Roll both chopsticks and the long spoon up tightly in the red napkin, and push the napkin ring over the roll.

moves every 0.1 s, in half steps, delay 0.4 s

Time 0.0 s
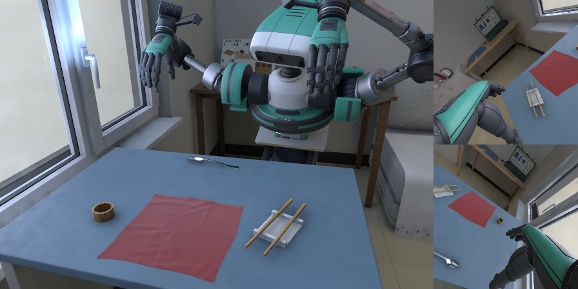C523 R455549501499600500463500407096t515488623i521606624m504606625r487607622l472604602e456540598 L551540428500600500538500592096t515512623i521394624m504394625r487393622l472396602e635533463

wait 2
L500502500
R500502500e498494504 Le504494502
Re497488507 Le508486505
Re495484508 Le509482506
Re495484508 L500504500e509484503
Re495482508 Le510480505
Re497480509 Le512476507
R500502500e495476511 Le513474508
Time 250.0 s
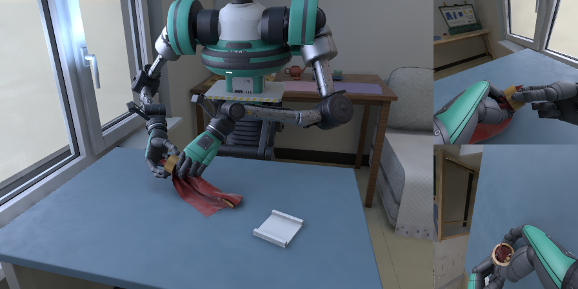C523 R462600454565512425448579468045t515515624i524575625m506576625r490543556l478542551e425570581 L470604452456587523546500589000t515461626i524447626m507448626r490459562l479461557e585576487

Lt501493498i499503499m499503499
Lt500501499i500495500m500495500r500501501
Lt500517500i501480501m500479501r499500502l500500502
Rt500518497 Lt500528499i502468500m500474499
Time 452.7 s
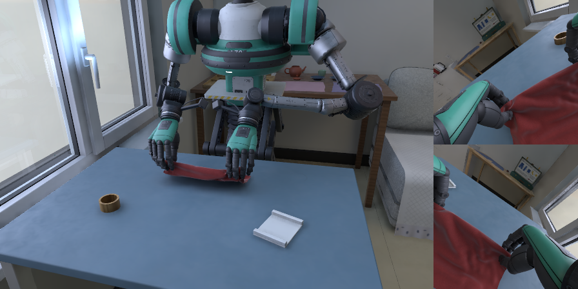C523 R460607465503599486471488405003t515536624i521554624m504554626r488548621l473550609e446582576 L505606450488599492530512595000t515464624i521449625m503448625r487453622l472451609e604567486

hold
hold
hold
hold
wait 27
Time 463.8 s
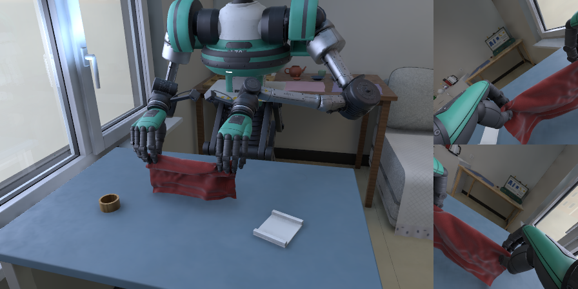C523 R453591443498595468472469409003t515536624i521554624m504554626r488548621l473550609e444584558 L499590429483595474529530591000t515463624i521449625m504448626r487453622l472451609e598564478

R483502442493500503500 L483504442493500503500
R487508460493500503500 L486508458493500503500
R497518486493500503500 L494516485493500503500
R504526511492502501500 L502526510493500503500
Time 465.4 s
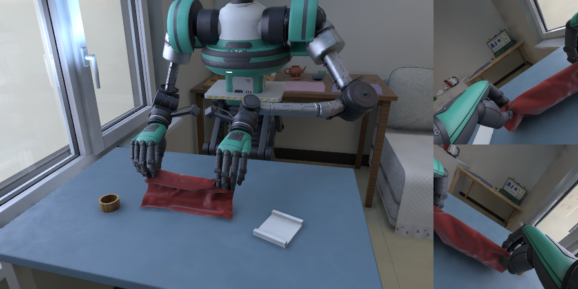C523 R453601442497595468472468410003t515536624i521554624m504554626r488548621l473550609e446584561 L498600427482595473529531590000t515463624i521449625m504448626r487453622l472451609e598566480

L501500502502500499500
hold
hold
hold
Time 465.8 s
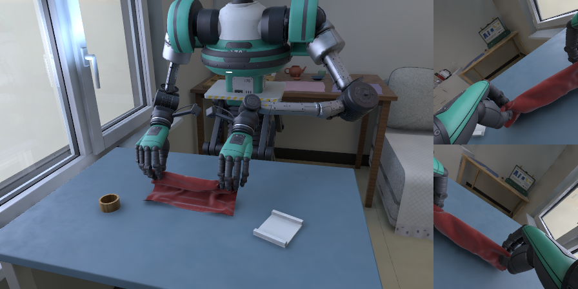C523 R455605447500598478471479407003t515536624i521554624m504554626r488548621l473550609e446584562 L500604433486597483530521593000t515463624i521449625m504448626r487453622l472451609e599566481

R504510511509500496500 L502508512509500496500
R507520523519500495500 L506518521519500495500
R507522525523500493500 L507522525523500493500
R508522522525500493500 L507522525525500493500
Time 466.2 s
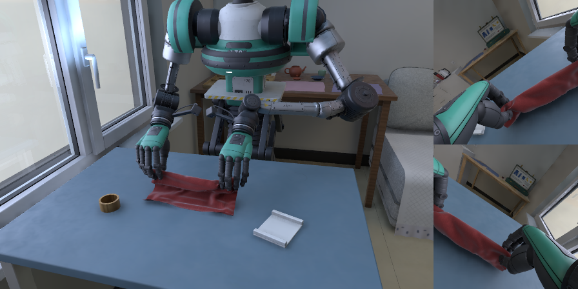C523 R455605447500598478471479407003t515536624i521554624m504554626r488548621l473550609e446584562 L500604433486598483530520593000t515463624i521449625m504448626r487453622l472451609e599566481

R505522519525500493500 L508522521527500492500
R503522514527500492500 L505522513526500490500
R501522508531500491500 L503520507528500489500e481494484
R501518504529500491500 L502518506529500491500
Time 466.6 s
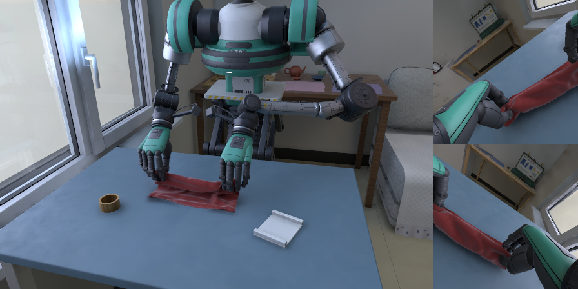C523 R457609453505600494470496405003t515536624i521554624m504554626r488548621l473550609e446584560 L501609438490600499530504595000t515463624i521449625m504448626r487453622l472451609e598566481

R501510502518500496500 L501510504519500495500
hold
R501500502502500499500 L501500502t501492498i500504499
R501500502
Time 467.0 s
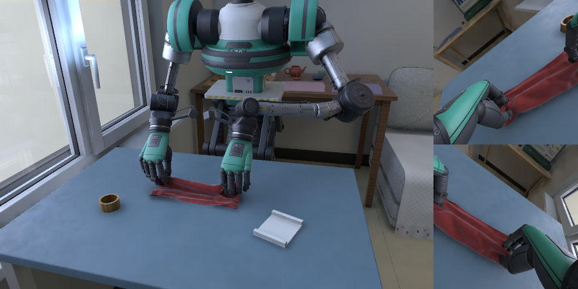C523 R458614456512598515471518406003t515536624i521554624m504554626r488548621l473550609e446584553 L503614441497598520530482594000t515463624i521449625m504448626r487453622l472451609e594566478

Lt501491497
Li499505498
hold
L499500498
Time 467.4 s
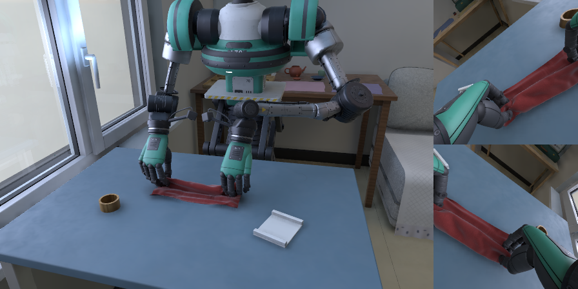C523 R458614456513598518471521407003t515536624i521554624m504554626r488548621l473550609e446584552 L503614442498597523530479593000t515463624i521449626m504448625r487453622l472451609e594566478

Lt501492498i500504499
L500500500t501491497i500505498
hold
hold
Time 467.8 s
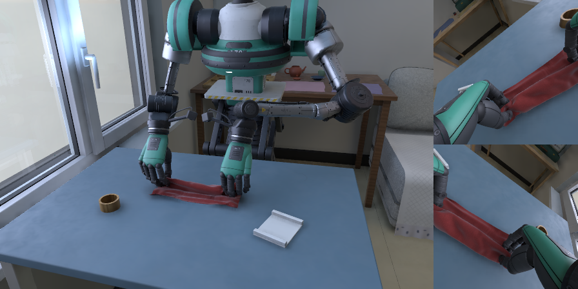C523 R458614456513598518471521407003t515536624i521554624m504554626r488548621l473550609e446584552 L503614442498597523530479593000t514463624i521449625m504448625r487453622l472451609e594566478

hold
hold
R503500507488500502500 L503502507488500502500
R506500515477500507500 L504502516477500507500
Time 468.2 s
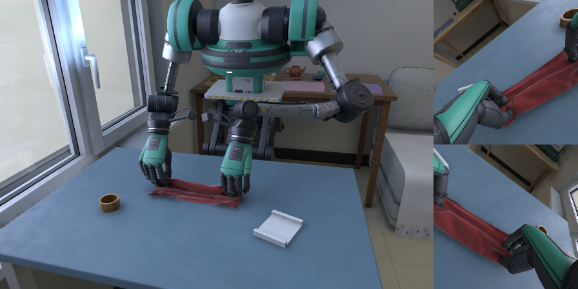C523 R458614456513598518471521407003t515536624i521554624m504554626r488548621l473550609e446584552 L503614442498597523530479593000t515463624i521449625m504448625r487453622l472451609e594566478

R506500521473500508500 L506500521473500508500t501492498i499504499
R507500519475500507500 L505500519476500509500t501491498
R504500511485500506500 L504502511485500506500i499505498
hold
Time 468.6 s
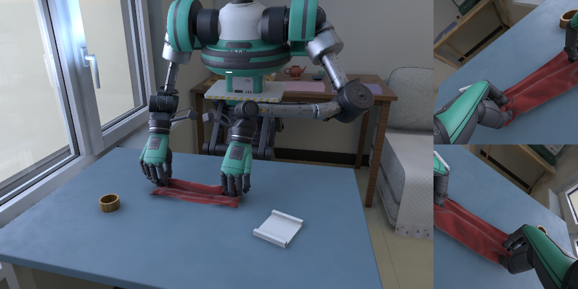C523 R458615457511599510470512405003t515536624i521554624m504554626r488548621l473550609e446584557 L503614442496599515530487594000t515463624i521449625m504448625r487453622l472451609e596566480

Lt501490497m500504499
hold
L500500500
hold
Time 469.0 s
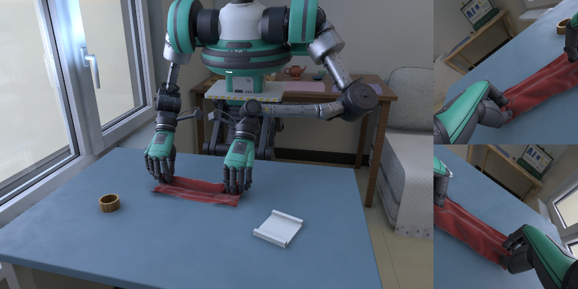C523 R459614459506600498470500404003t515536624i521554624m504554626r488548621l473550609e446584566 L504614445492600503530500595000t514463624i521448626m504448626r487453622l472451609e600567483

hold
hold
Lm501504498
Ri500498500r500501500l500501500 Lt501492497i500505498m501503498r500499500
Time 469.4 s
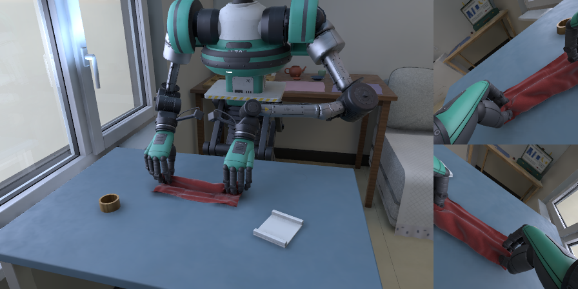C523 R459615459506600498470500404003t515536624i521554624m504554626r488548621l473550609e446584566 L504614445492600503530499595000t514463624i521448626m503448626r487453622l472451609e600567483

Rt500501499i500503500m500502499r499507501l498507501 Lt501498499i500498500m500497499r500492501l499493501
Rt500494500i500510501m500510500r500515501l499513501 Lt501507500i500488501m500492499r500487501l499487501
Rt500490501i500513501m500513500r500519501l501514500 Lt500511500i500484500m500486500r500485500l500483501
Rt500490501i500511501m500512500r501513500l501511500 Lt500513500m500486500r500484500l501488500
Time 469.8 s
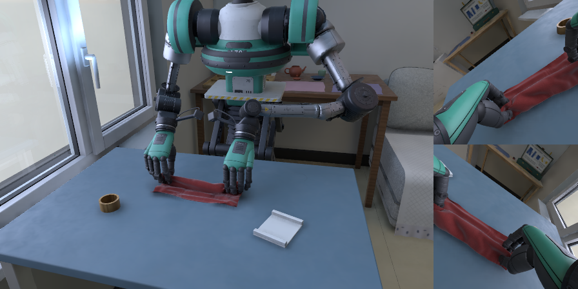C523 R459615459506600498470500405003t515536624i521554625m504554626r488548621l473550609e446584566 L504614445492600503530499595000t515463624i521448626m504448626r487453622l472451609e600567483

Rm500506500r500507499l501507499 Lt500508500r500491499l500493500
Rl500506500 Lt500503500r500494500l501495499
hold
hold
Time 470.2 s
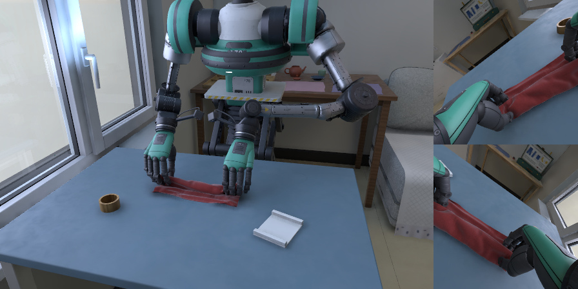C523 R459615459507600498470500405023t515528624i521566626m504566625r487566622l472565609e446584566 L504614445492600503530499595021t515472624i521434626m504436625r487437622l472435610e600567483

hold
R501494502 L501494502
R501478504 L501478504
R501466504 L501464502
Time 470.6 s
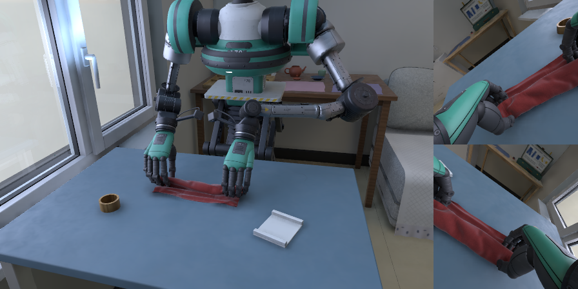C523 R459615459507600498470500405027t515526624i521568626m504568625r487568621l472570609e446584566 L504614445492600503530499595028t515475624i521432626m504432625r487432622l472430609e600567483

R500462500 L499462498
R494468489i500501500r500501500 L498468488499500498500l500499500
R487478471503500501500 L492478469499500496500
R481490456503500503500t500499500m500501500l500501500 L489490455500500494500t500501500i500499500m500499500r500499500
R479500450504500505500 L490500450500500494500e474490476
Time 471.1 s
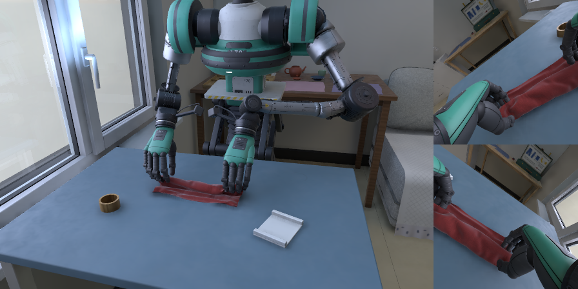C523 R459610460506600498470500405027t515526624i521568626m504568625r487568621l472570609e446584564 L504609445492600503531500595028t515475624i521432626m504432625r487432622l472430609e600566482

R484508457503500503500 L490508457498500494500
R490522474 L494522472
R496526489 L498526488
R499516496 L499516496
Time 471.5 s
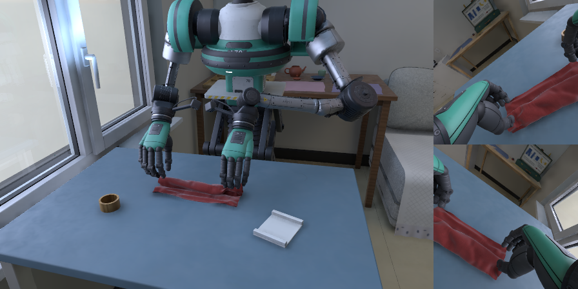C523 R456606453505600500470501405028t515525624i521569626m504568625r487569621l472571609e445584555 L502605438495600503530499595028t515475624i521432626m504431625r487431622l472429609e595565478

hold
hold
hold
hold
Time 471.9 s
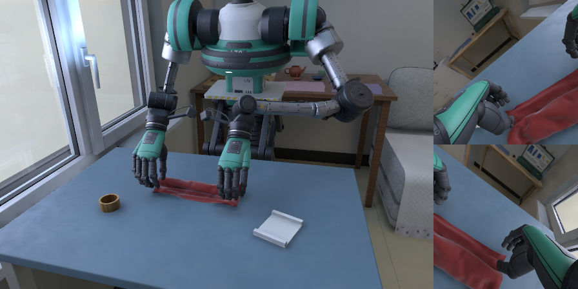C523 R454610448504600501470502405029t515525624i521569626m504569625r487569621l472571609e445584552 L501610432497600502530499595029t515476624i521431626m504431625r487431622l472429609e593565477

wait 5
R500500500m500499500 L501500502i500501500
R501510502 L501510502t500499500m500501500
R501520502t500501500i500499500r500499500l500499500 L501520502t500500501m501500500r500501500l500501500
R501526502 L501524502t500496500i500503500m500501500
R500524500 L501522502t500499500i500501500
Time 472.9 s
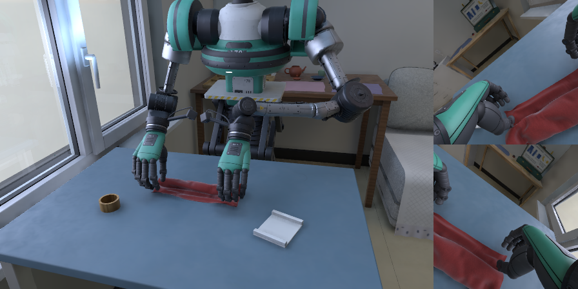C523 R454610448504600501470502405029t515525624i521569626m504569625r487569621l472571609e445584552 L501610432497600502530499595029t515476624i521431626m504431625r487431622l472429609e593565477

R500514500 L501512502m500501500
Li500499500
L500500500
hold
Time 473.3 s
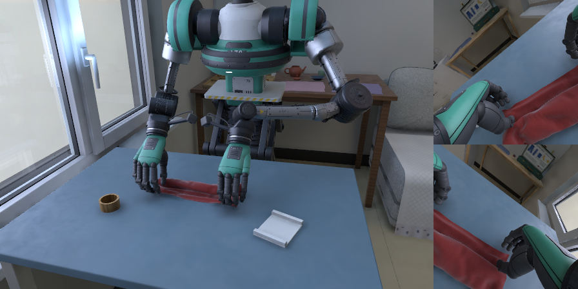C523 R454615448504600501470502405027t515526624i521568626m504568625r487568621l472570609e446584553 L501614433497600502530499595027t515474625i521433626m504431625r487431622l472430609e593567479

L500500500
R500502500 L500502500
R500506500 L500506500
R501508502 L500508500
R501508502 L500506500
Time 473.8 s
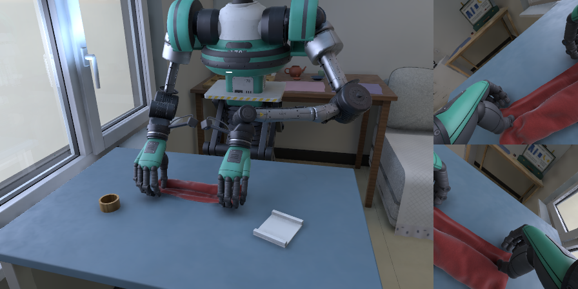C523 R454616448504600501470502405027t515526624i521568626m504568625r487568621l472570609e446584554 L501615433497600502530499595027t515474624i521433626m504432625r487432622l472430609e593567479

R501508502 L501508502
R500510500 Li500499500
Rm501500500
Rt499500500
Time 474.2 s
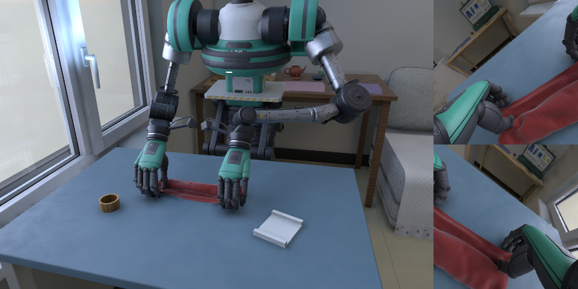C523 R454617448504600500470502405027t515526624i521568626m504568625r487568621l472570609e446584554 L501616433497600501530500595026t515474624i521433625m504433625r487432622l472430609e593567479

hold
Rm500500501 Li499499500
R501508502t499502500i500496500m500498501r500498500l500497500 Lt500498500i500502500m500502500r500503500l500503500
Rt500505500i500494500m500496501r500495500l500495500 Lt500496500i500505500m500504500r500506500l500505500
Ri500494500l500495500 Ll500505500
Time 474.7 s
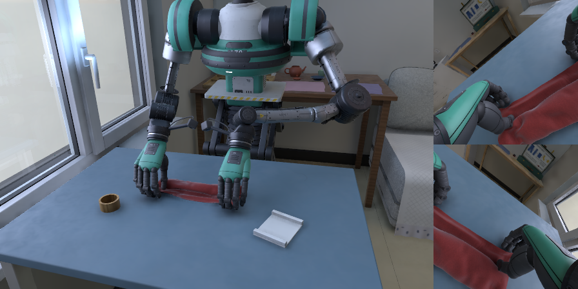C523 R454617448504600500470501405027t515526624i521568626m504568625r487568621l472570609e446584554 L501616433497600501530500595026t515474624i521432625m504432625r487432622l472430609e593567479

R501508502t500505500i500494500m500495500r500495500l500494500 Lt500496500i500505500m500504500r500506500l500505500
Rt500504500i500494500m500495500r500495500l500494500 L501506502t500496500i500506500m500504500r500506500l500505500
Rt500504500i500493500m500495500r500495500l500494500 Lt500496500i500506499m500504500r500506500l500505500
Rt500505500i500493499m500495500r500495500l500494500 L501508502t500496500i500507499m500504500r500506500l500505500
Rt500505500i500493499m500495500r500495500l501494500 Lt500496500i500507499m500505500r500506500l500505500
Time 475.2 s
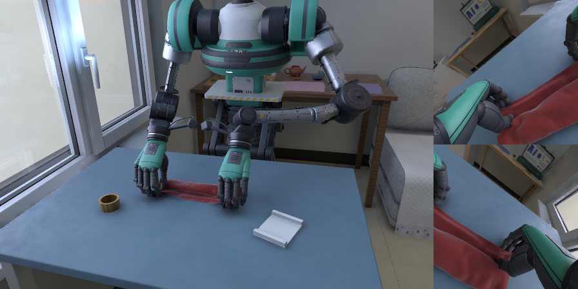C523 R454617448504600500470501405018t515530624i521561626m504565625r487563621l472565610e446584554 L501616433496600501530500595020t515471624i521435626m504436625r487438622l472435609e593567479

R500506500t500505500i500493499m500495500r500495500l501494500 Lt500496500r500506500l501505500
Rt500506500m500495500r500495500l501494500 Lt500496500i500504500m500505500r500506499l501505500
Rt500506500i500495499m500495500r500495500l500494500 Lt500495500i500504500m500505500r500506499l500505500
Rt500507499m500495500r500495500 L501506497t500494500i500504500m500505500l500505500
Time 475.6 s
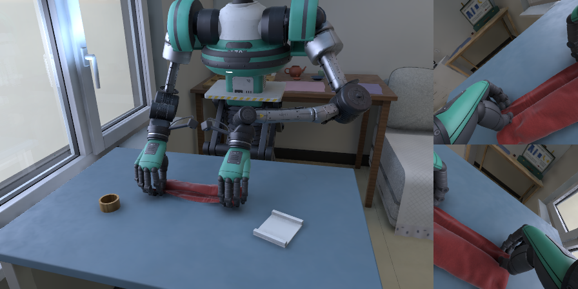C523 R454617448504600500470502405007t515534625i521553625m504558625r487557622l472557610e446584554 L501616433497600501530500595010t515467624i521442625m504441625r487445622l472441609e593567479

Rt500502499m500495500r500495500 Lt501493499i500504500m500505500l500505500
Rm500495500r500496500 Lt500492499i500504500m500505500
Rt500505499m499500500 Lt500492499i500505499m500505500
Rt501514496i499494498m500500499 Li500505499
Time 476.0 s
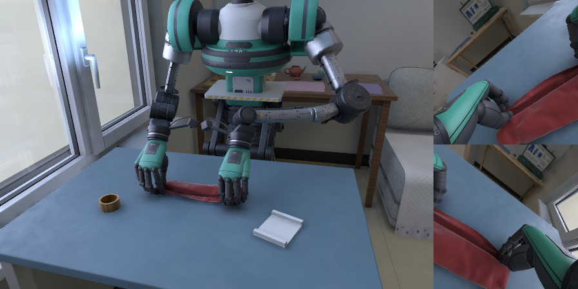C523 R454617448504600501470502405000t515537625i521550625m504552625r487551622l472550610e446584554 L501616433497600502530499595003t515465625i521447625m504447625r487452621l472448609e593567479

R498508501t502522493i498491496m500498498 Li500502499m500501499
Rt502526489i498487494m501496497 Lt501487496i499506498m500503498
Rt503525490 Lt502478492i498510496m500506497
Rt503524490 Lt503473489i498513495m501507497
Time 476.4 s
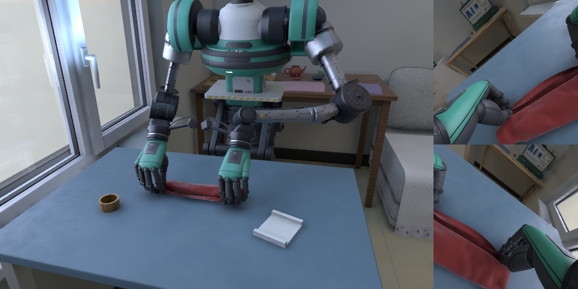C523 R454617448504600501470502405000t515537625i521549625m504550625r487547622l472549610e446584554 L501616433497600502530499595000t515462626i522449626m504451626r487453621l472451609e593567479

Lt503473489
hold
hold
R498500501 L502500499
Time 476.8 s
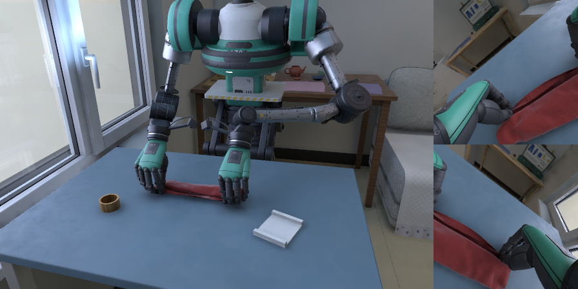C523 R454617448504600500470502405000t514539625i520550626m505550625r487547622l472549610e446584554 L501616433497600502530500595000t514462626i521450625m503452625r487453621l472451609e593567479

R498492501 L502492499m500507496
R501484502 L501484502
R502478506 L500480506
R504478509 L502478512
R504478516 L506478515
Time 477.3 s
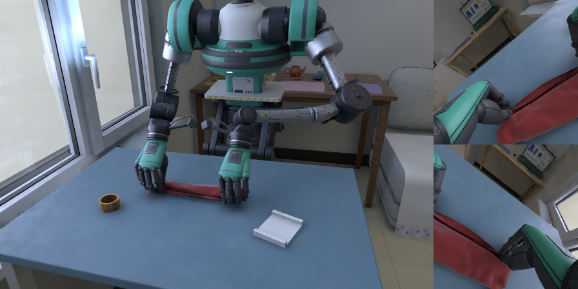C523 R454616448504600501470502405000t514540625i520550626m505550625r487547622l472549610e446584554 L501615433497600502530499595000t515461626i521450626m505452626r487453621l472451609e593567479

R504478518 L506478515
R506478515 L505480513
R504486509 L504488509
hold
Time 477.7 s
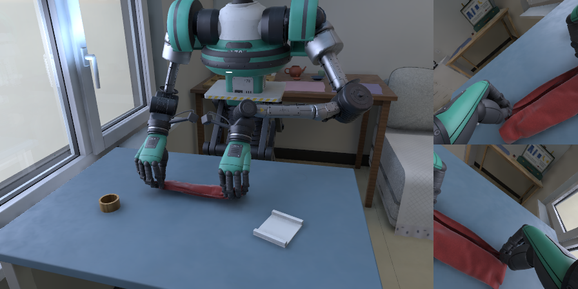C523 R455612450504600501470502405000t514540625i520550626m505550625r487547622l472549610e446584555 L502611435497600502530500595000t515458625i521452625m504451626r487453621l472451609e595566479

hold
hold
hold
hold
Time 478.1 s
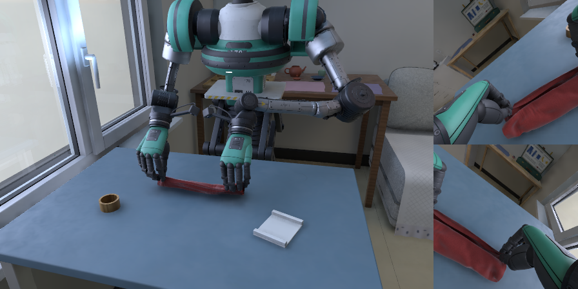C523 R455609453504600501470502405000t514540625i520550626m505550625r487547622l472549610e445584556 L502608437497600501530500595000t515458625i521452625m504451626r487453621l472451609e596566479

R504492511487500505500 L504492511489500504500
R507486525475500507500 L507486523477500507500
R511488534471500509500 L510488533473500508500
R511494534473500508500 L511494534475500507500
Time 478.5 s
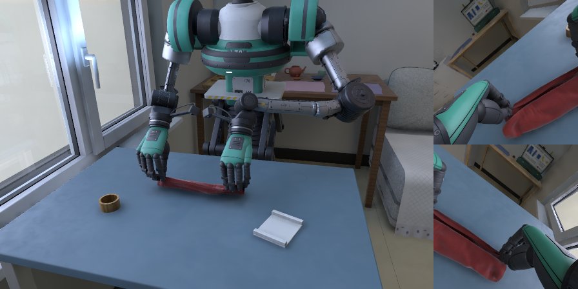C523 R455609452504600501470502405000t514540625i520550626m505550625r487547622l472549610e445584556 L502608437497600502530499595000t515458625i521452625m504451626r487453621l472451609e595566479

R513500534475500507500 L511500534477500507500
R510504533477500507500 L511506534479500506500
R510508533485500506500 L510510533483500506500e520502520
R509512531491500504500 L509512529489500504500
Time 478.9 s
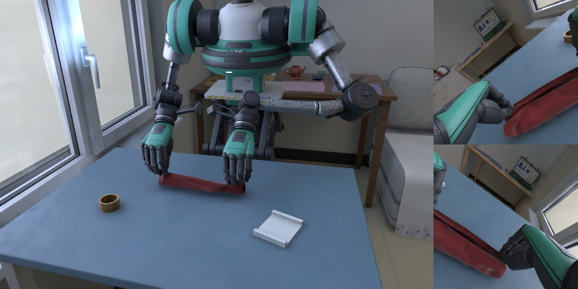C523 R457607458498598481471482406000t514540625i520551626m505550625r487547622l472549610e446584571 L504606442491598484530518594000t515458625i521452625m504451626r487453621l472451609e601567484

R508514527493500503500 L508514527493500503500
R507514523494500502500 L507516525494500500500
R506510515 L506508515
hold
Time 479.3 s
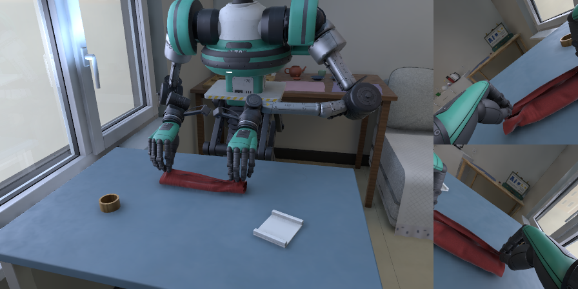C523 R459608464494595469472469409000t514540625i520551626m505550625r487547622l472549610e449581584 L506607449487595471528531591000t515458625i521452625m504451626r487453621l472451609e606568489

L500500500
hold
hold
hold
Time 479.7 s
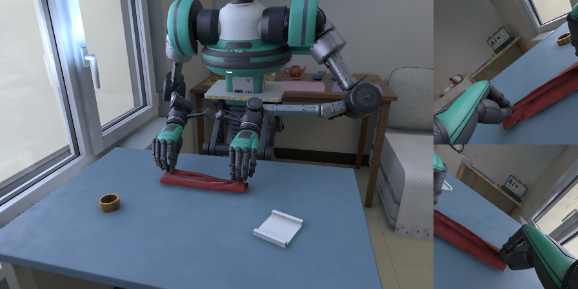C523 R460610468493594467472466410000t514540625i520551626m505550625r487547622l472549610e451579589 L507609452487594469528534590000t515458625i521452625m504451626r487453621l472451609e607569491

hold
hold
hold
hold
